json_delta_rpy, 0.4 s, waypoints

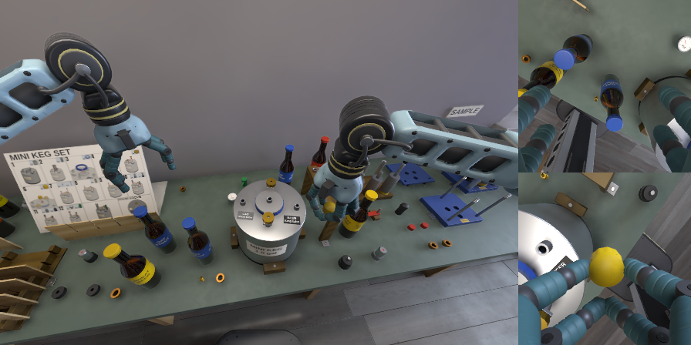R 373 -155 1005, 0 0 -100, -76 -64 0, 21, tips 18 -17 130, 19 20 131, -19 5 130, -19 -5 130. L 434 259 1072, 0 0 -100, 66 -75 0, 86, tips 19 51 131, 19 -51 131, -19 -51 131, -19 51 131. Base. Head 0 45. Camera 134 -1 1369, 71 0 -71, 0 -100 0

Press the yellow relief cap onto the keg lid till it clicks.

{"right": {"position": {"x": -0.2, "y": 1.8, "z": 0.3}, "rotation": {"roll": -0.1, "pitch": 0.0, "yaw": 0.0}, "grip": 0.06, "thumb": {"thumb_x": 0.0, "thumb_y": 16.2, "thumb_z": -6.3}, "index": {"index_x": 0.0, "index_y": -25.8, "index_z": -10.8}, "middle": {"middle_x": 0.0, "middle_y": -21.8, "middle_z": -13.7}, "ring": {"ring_x": 0.0, "ring_y": 21.5, "ring_z": -13.6}}, "left": {"position": {"x": -0.2, "y": 1.6, "z": -0.2}, "thumb": {"thumb_x": 0.0, "thumb_y": 0.7, "thumb_z": -0.4}, "index": {"index_x": 0.0, "index_y": 0.3, "index_z": 0.0}, "middle": {"middle_x": 0.0, "middle_y": 0.7, "middle_z": 0.7}, "ring": {"ring_x": 0.0, "ring_y": -0.6, "ring_z": -0.1}}, "base": {"forward": 21.6, "left": 7.3, "turn_left": 8.1}}
